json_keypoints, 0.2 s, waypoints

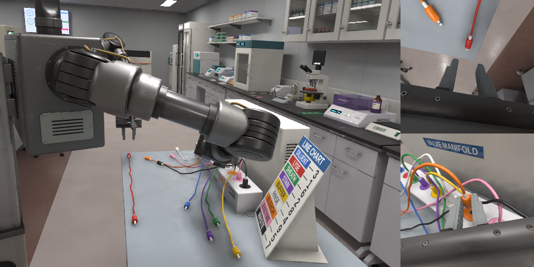R 626 -107 130, 82 35 -45, 39 -92 1, 15. L 430 406 111, 16 41 -90, -93 36 0, 32. Base. Camera -116 -952 519, 55 79 -25, 83 -56 5
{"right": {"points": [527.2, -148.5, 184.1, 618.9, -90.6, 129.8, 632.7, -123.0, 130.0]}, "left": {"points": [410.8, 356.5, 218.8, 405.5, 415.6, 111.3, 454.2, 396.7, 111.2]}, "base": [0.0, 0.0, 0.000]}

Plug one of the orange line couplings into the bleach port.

{"right": {"points": [527.3, -148.6, 183.8, 621.8, -97.4, 129.4, 629.8, -116.1, 129.5]}, "left": {"points": [410.5, 356.4, 219.0, 405.2, 415.5, 111.5, 453.9, 396.5, 111.4]}, "base": [0.1, 0.0, 0.000]}
